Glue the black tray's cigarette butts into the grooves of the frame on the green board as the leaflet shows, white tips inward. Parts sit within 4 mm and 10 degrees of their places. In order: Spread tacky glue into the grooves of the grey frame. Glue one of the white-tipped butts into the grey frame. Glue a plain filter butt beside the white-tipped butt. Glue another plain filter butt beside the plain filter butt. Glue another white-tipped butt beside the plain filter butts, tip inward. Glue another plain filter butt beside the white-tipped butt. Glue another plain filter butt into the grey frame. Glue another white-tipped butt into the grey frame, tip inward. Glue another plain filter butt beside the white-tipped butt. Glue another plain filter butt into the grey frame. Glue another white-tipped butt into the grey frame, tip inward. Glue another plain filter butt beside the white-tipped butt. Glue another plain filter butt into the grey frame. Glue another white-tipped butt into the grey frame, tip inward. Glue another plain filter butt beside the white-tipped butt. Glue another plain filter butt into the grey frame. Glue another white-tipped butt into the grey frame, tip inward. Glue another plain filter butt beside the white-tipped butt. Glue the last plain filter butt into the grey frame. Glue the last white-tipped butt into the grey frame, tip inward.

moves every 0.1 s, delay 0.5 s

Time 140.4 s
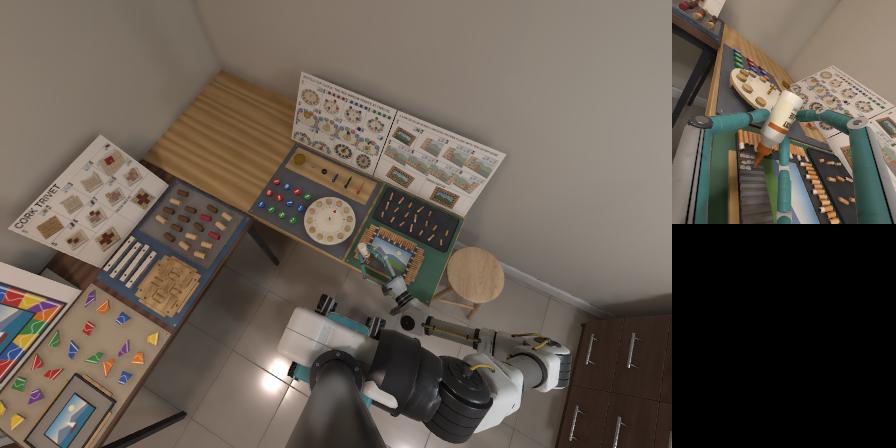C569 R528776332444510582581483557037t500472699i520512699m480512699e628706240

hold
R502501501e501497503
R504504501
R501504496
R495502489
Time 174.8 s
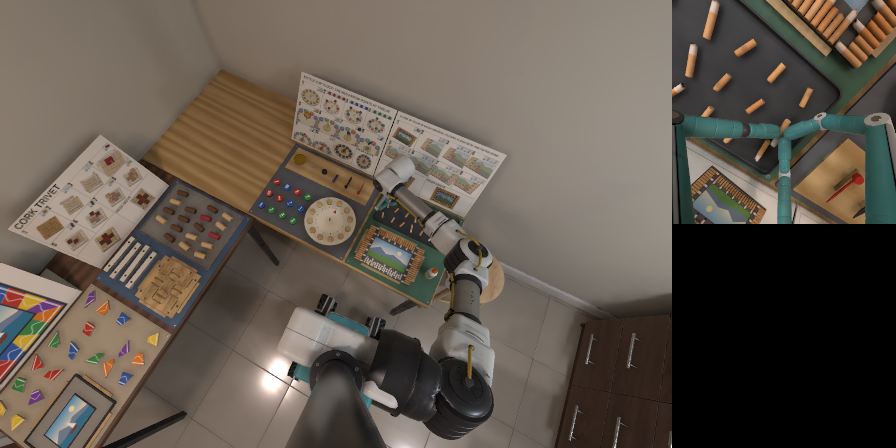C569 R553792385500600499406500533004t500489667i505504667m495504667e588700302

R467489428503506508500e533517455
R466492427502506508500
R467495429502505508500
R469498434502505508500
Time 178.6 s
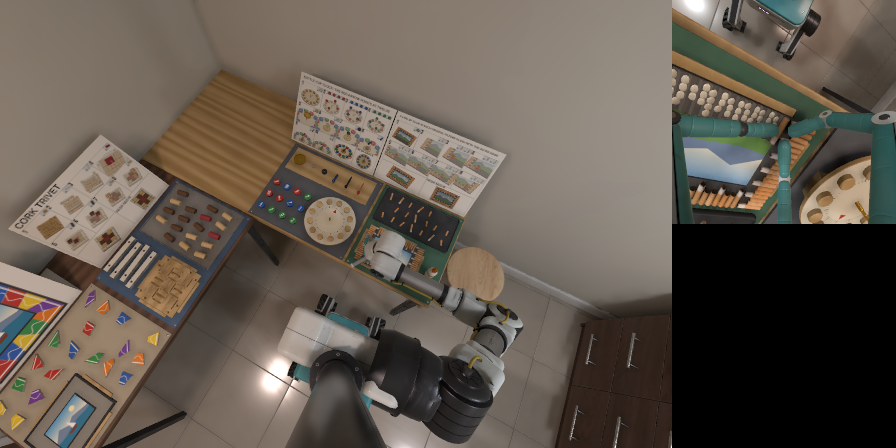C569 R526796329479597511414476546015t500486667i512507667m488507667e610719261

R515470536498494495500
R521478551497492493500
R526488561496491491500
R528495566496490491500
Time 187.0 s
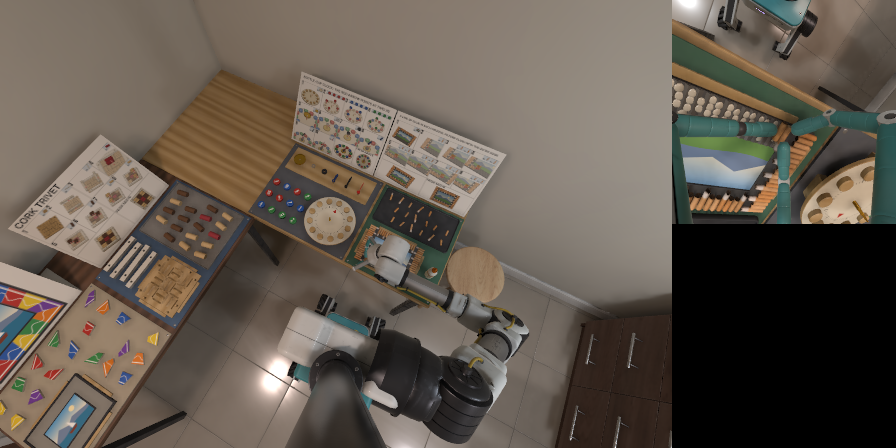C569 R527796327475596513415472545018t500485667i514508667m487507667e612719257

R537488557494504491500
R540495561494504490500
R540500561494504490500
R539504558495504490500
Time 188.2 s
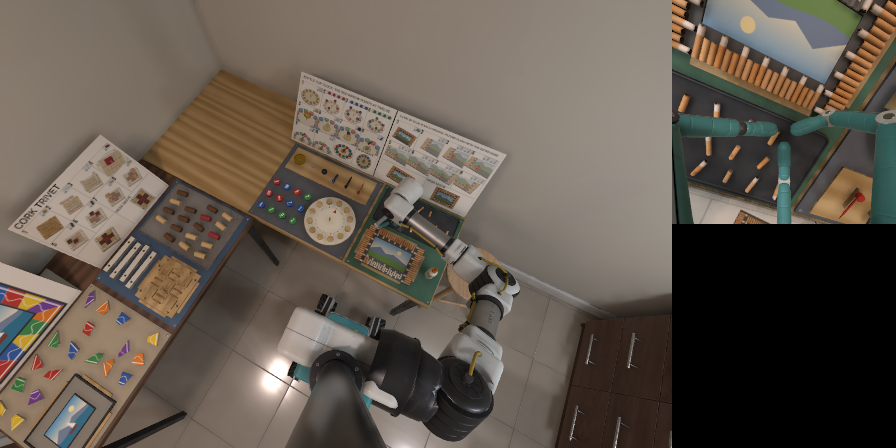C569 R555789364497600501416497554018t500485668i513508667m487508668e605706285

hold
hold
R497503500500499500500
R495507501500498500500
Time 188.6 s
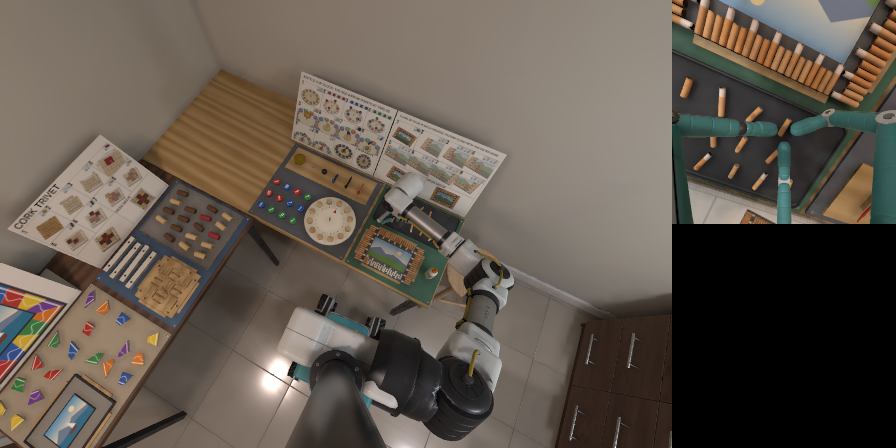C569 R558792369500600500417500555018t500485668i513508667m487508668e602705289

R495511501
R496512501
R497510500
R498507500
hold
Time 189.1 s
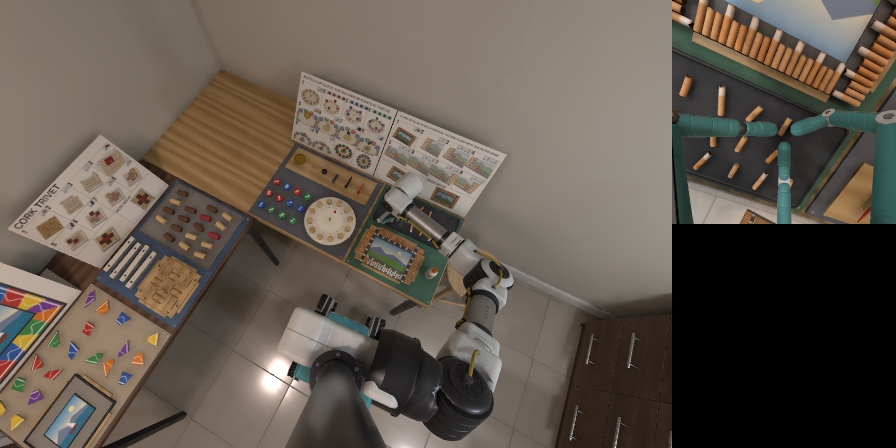C569 R558793369500600500416500555018t500485668i513508667m487508668e601705289

hold
R499500499
hold
hold
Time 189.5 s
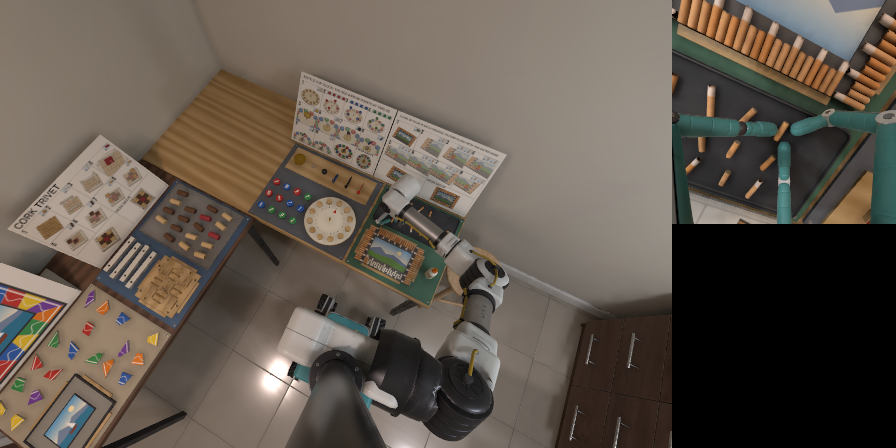C569 R557797369500600500416500554018t500485668i513508667m487508668e599706290

hold
Rt500503500i498499500m502498500
Rt500505500i496498500m504497500
Rt500505500i496498500m504497500
R499499500t500505500i496498500m504498500
Rt500499500i496497500m505497500
Rt500499500i496497500
Ri496497499m505497499
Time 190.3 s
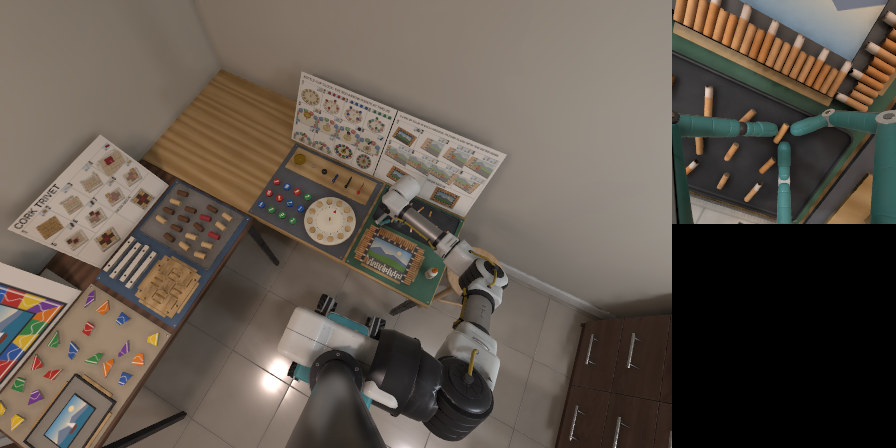C569 R557798369500600500416500554018t500485668i513508667m487508668e599707290

Ri496497499m505497499
Rt500502499i499499499m501498499
Rt500504497i496497497m503497497
R499499499t500505497m504497497
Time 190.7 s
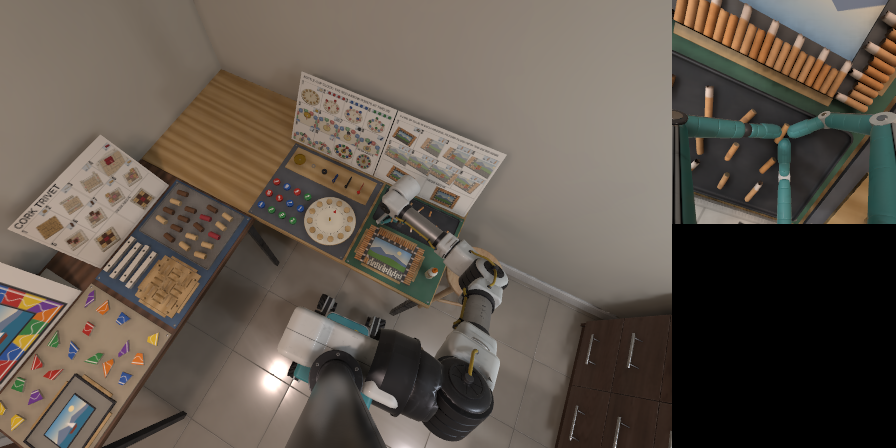C569 R557797370500600500416500554009t500490668i509506668m491506668e599707290

R499495499i495497497m504496497
R499491499
R499488500
R499487500
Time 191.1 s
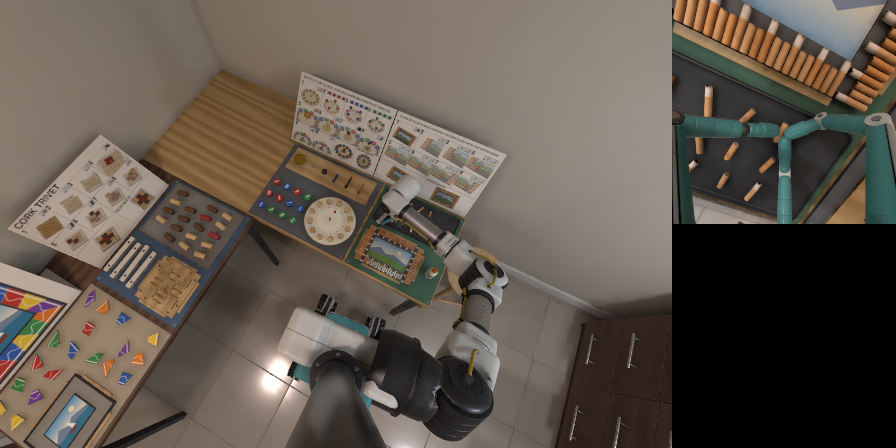C569 R557797370500600500416500554005t500488668i506504668m495504668e599707290

R499487500
R498487500
hold
R499494499
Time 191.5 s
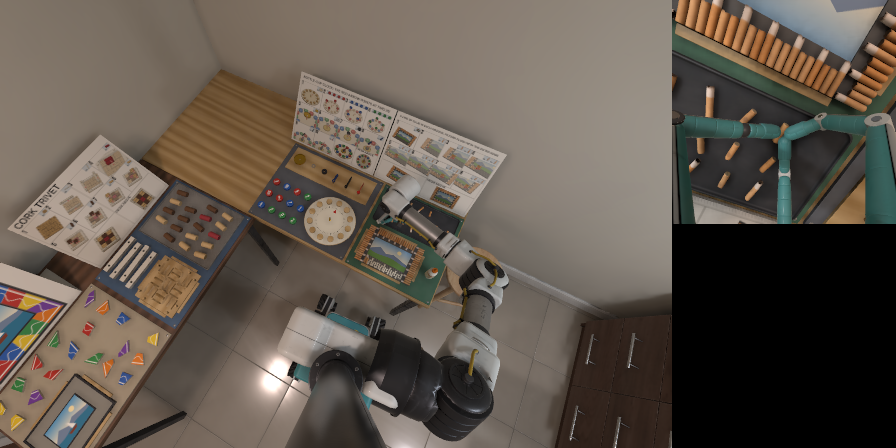C569 R557797369500600500416500554004t500489667i505504667m495504668e599707290

hold
hold
hold
R495494494500500501500
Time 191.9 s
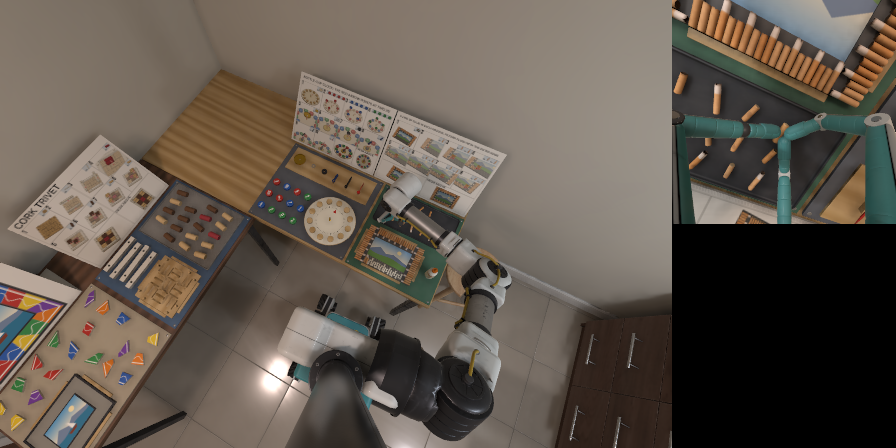C569 R557793370500600500416500554004t500489667i505504667m495504668e600705290

R491489486501499502500
R481483469503498505500
R473482454504497507500
R464484440505497509500e529510457
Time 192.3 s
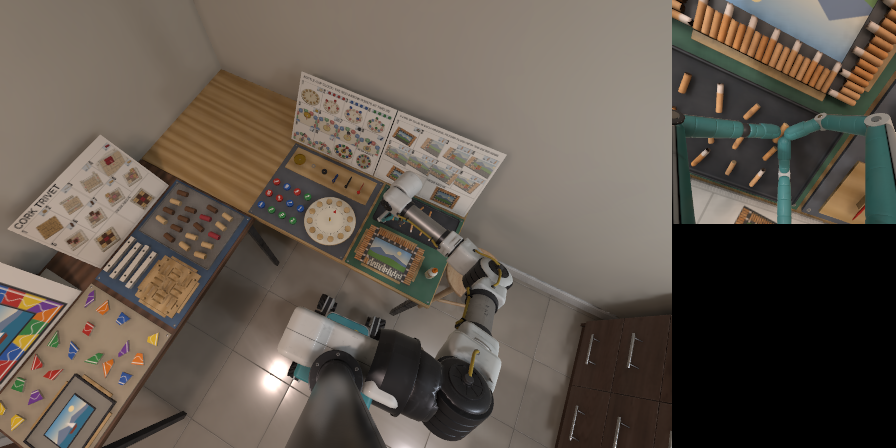C569 R557792369500600500416500554004t500489667i505504667m495504668e601705290

R460488433506497510500e527512453
R459494431506497511500
R459499433506496510500
R464507441505497509500
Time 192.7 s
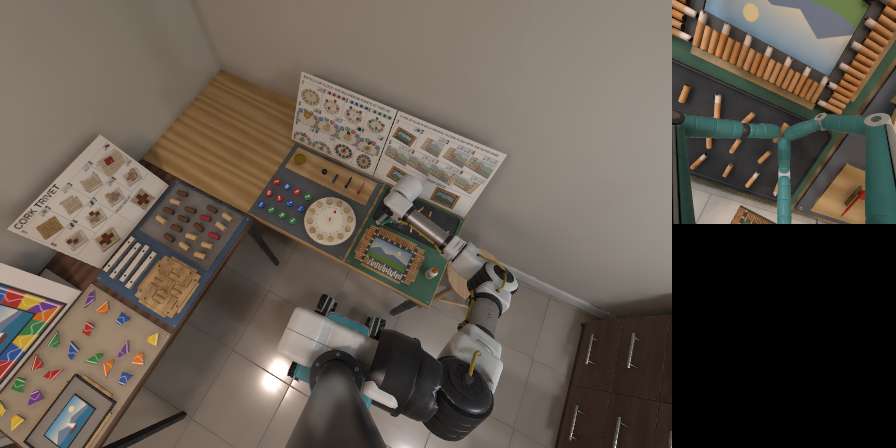C569 R553788364497600502415496553004t500489667i505504667m495504668e604705287

R469514451504497508500
R478522465502498506500
R485526478
R491523489501499502500
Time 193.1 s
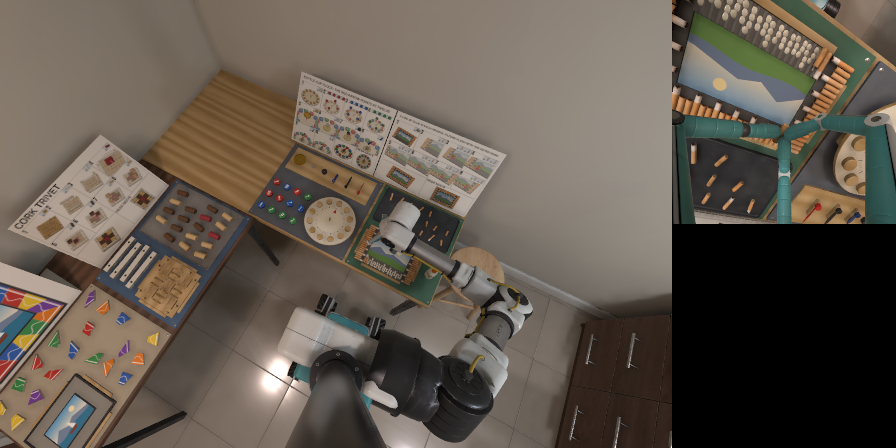C569 R542785346487599508415485550004t500489667i505504667m495504668e613710272

R495518495
R498510497500500501500
R499504499
hold
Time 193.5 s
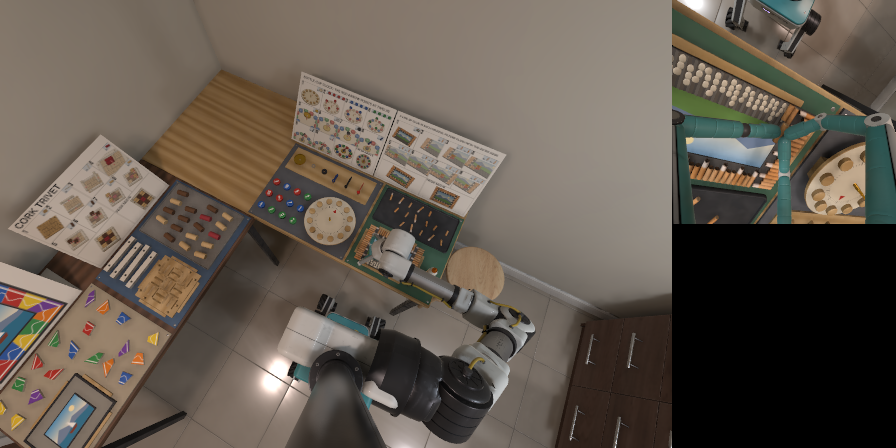C569 R530790329477597513415474545004t500489667i505504667m495504668e615716260

hold
Rt500503499i497497498m504498498
Rt500501499i499499499m501499499
Rt500499500i501500500m499500500
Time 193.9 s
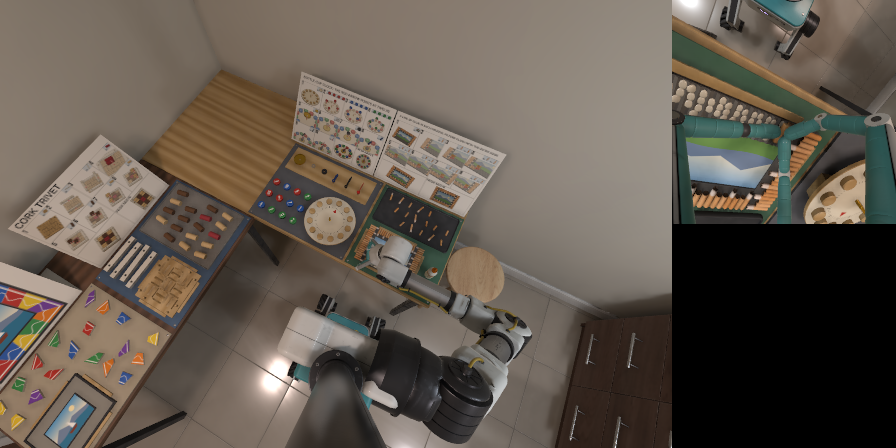C569 R529796326476596513415473545004t500489667i505504667m495504668e613718256

Rt500498500i501501500m499501500
Rt500498500i502501500m498501500
Rt500498500i502501500m497501500
Rt500496500i506503500m494503500
Rt500498500i506503500m494503500
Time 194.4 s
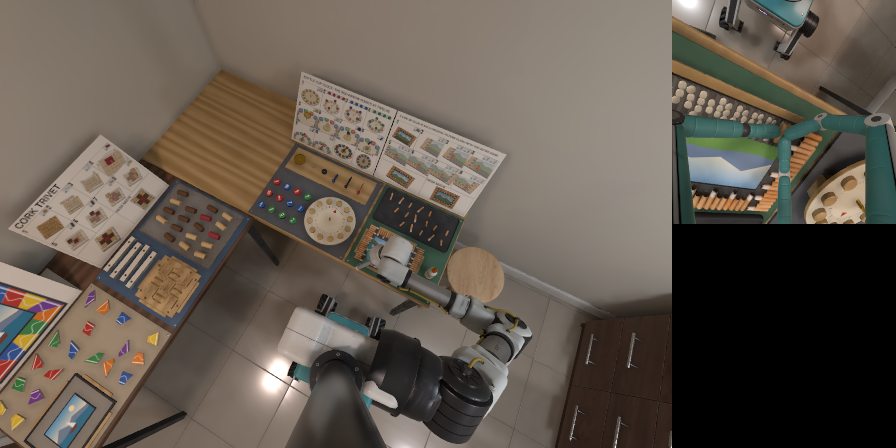C569 R529796326475596513415472545004t500489667i505504668m495504668e614718256

hold
hold
R499498500i501500500
R500491502
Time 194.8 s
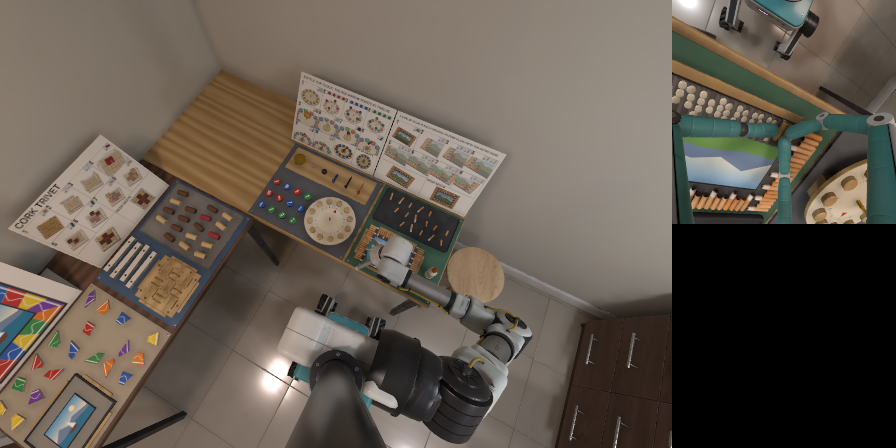C569 R529796326475596513415472545008t500486667i507505668m493505668e614718256

R502483506500499499500t500500501
R507474521499499497500
R514471538498498496500
R521476556497497494500
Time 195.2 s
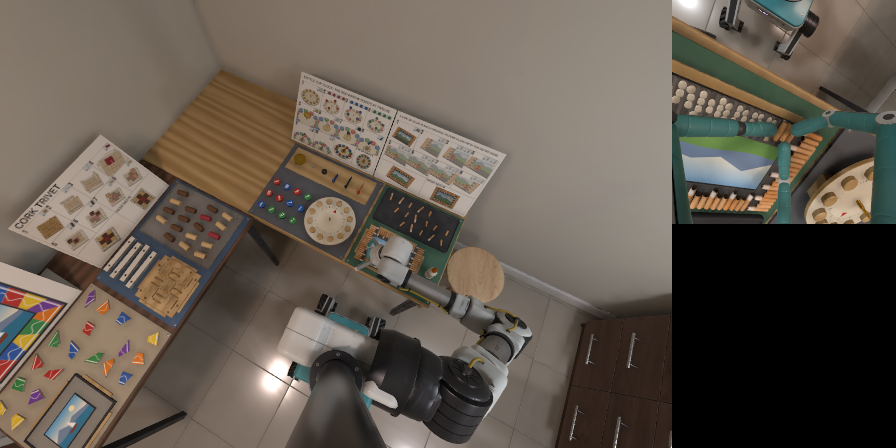C569 R529796326475596513415472545018t500484667i513508668m487508668e614718256

R526483568496496493500
R529491575496496492500
R530495578496496492500
R530499577497496491500
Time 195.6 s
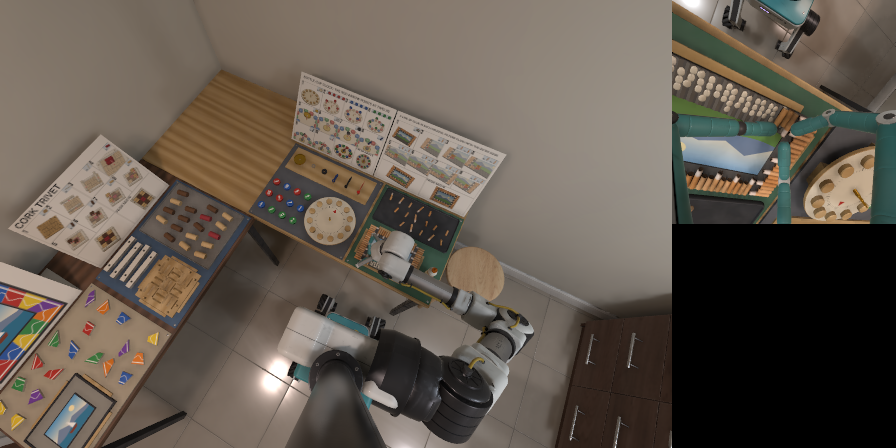C569 R531790330477597512414474545019t500484668i513508668m487508668e614717259

R530501577497496491500e467476555
R529504575497497491500e460476553
R528506571498497492500e454477551
R524510561498497493500e451481544
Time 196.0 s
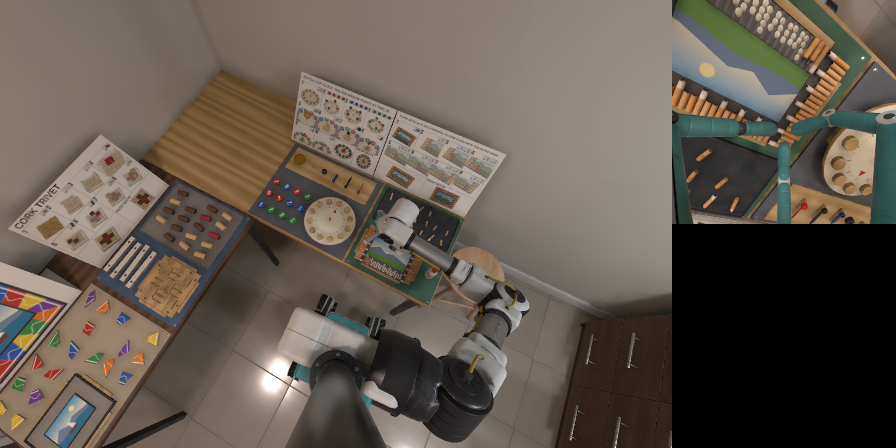C569 R540786352484598507411482542019t500484668i513508668m487508668e611710274

R520512550499498494500e450485537
R514512536500498495500
R509509524
R505506512
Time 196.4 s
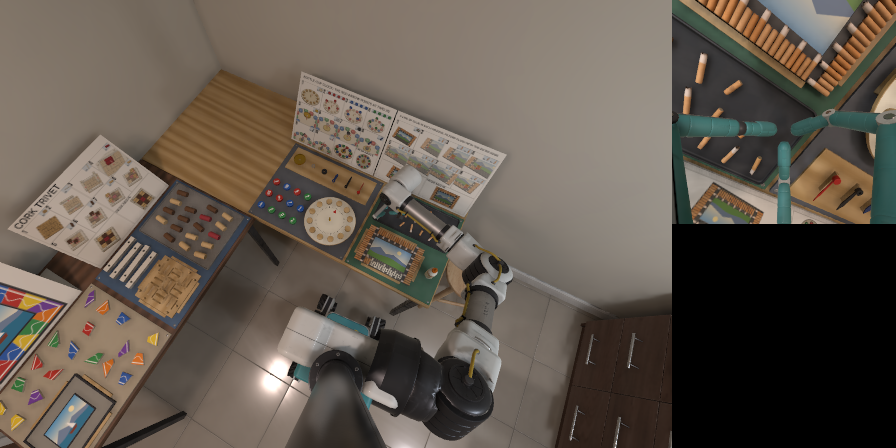C569 R550787377493600502408493538019t500484668i513508668m487508668e600702293

R502502504501500498500
hold
hold
hold
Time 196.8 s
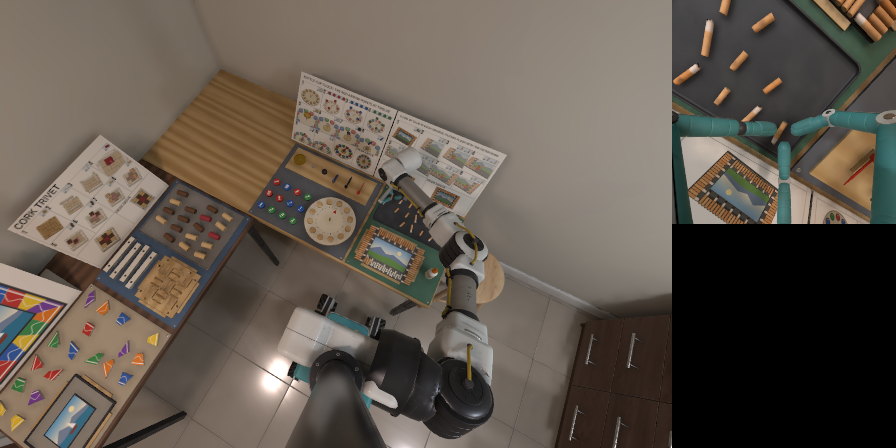C569 R558791393498600499407499536019t500484668i513508668m487508668e584697306

hold
hold
hold
hold
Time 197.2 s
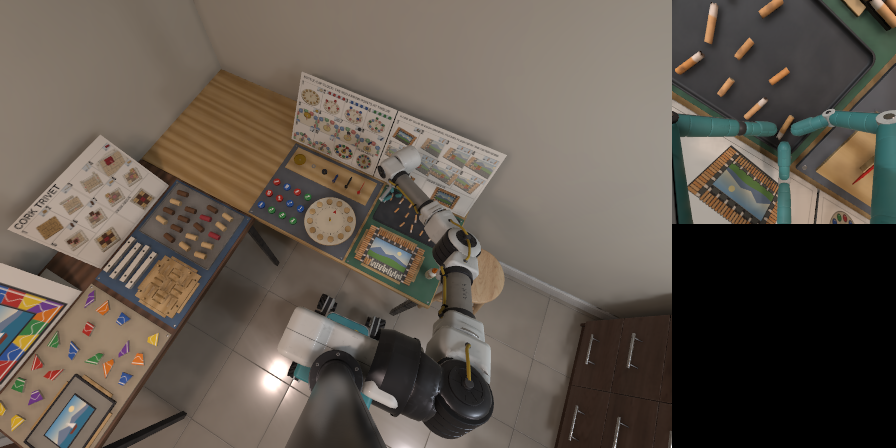C569 R559792395500600500406500535019t500484668i513508668m487508668e579696308

R497502500
R495506501499500501500
R495511501
R496512500
R498511499
R498507499
hold
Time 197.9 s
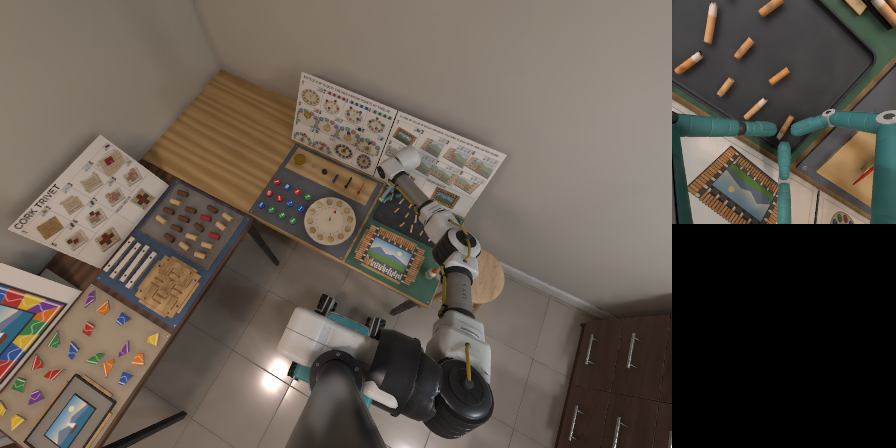C569 R559793395500600500407500535019t500484668i513508668m487508668e579696308

hold
R499500499
hold
R499499499
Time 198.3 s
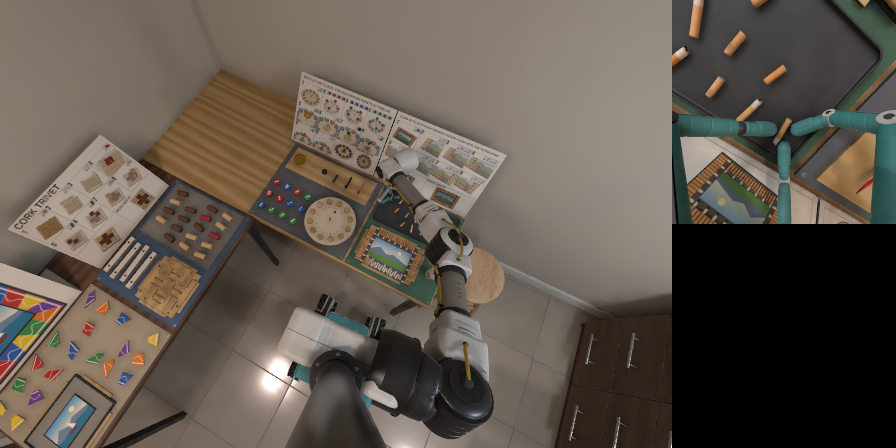C569 R558797395499600499407500535019t500484668i513508668m487508668e575697309

hold
Rt500505500i496497500m504497500
hold
Rt500505500i496497500m504497500
Ri495498500m505498500
Rt500500499i495497500m505497500
hold
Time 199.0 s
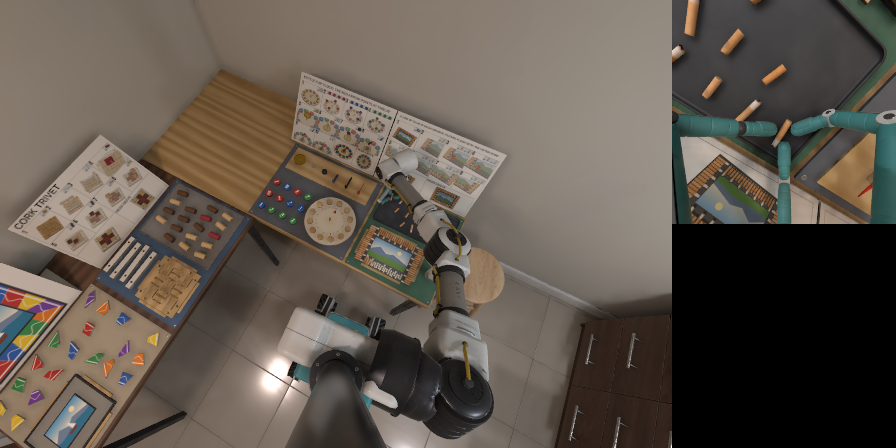C569 R558798395499600499407500535019t500484668i513508668m487508668e574698309

Ri495496499m505496499
Rt500503499i498498498m502498498
Rt500506497i496497496m504497496
hold
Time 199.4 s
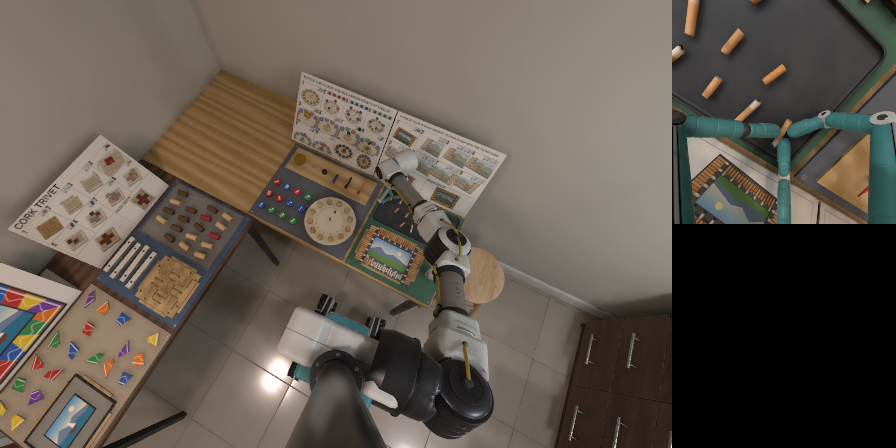C569 R558798395499600499407500535009t500489668i509506668m491505668e574697309

R499497499
R499493499
R499489499
R499487499
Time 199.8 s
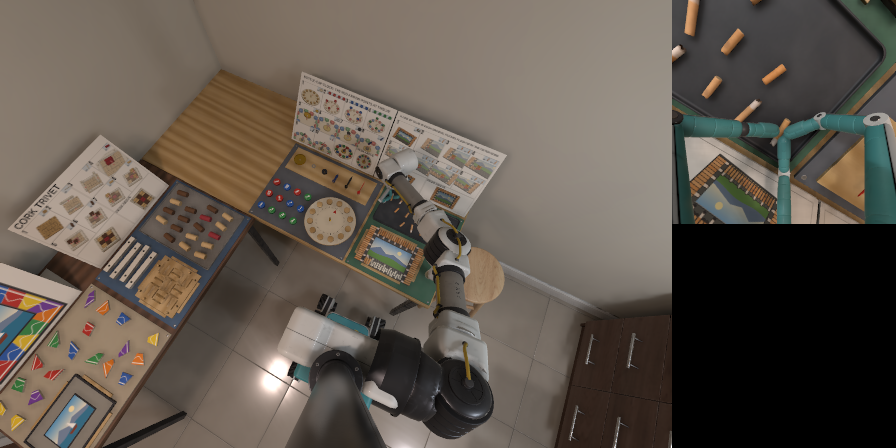C569 R558798395499600499407500535004t500487668i506503668m495503668e574697309

R499486499
R498486499
R499489499
R499493499
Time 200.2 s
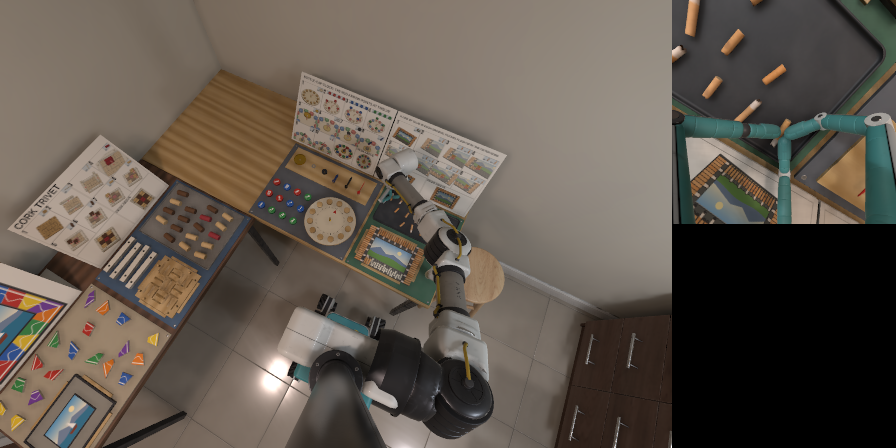C569 R558797395499600499407500535004t500489667i506504668m495504668e574697309

R499496499
hold
hold
hold
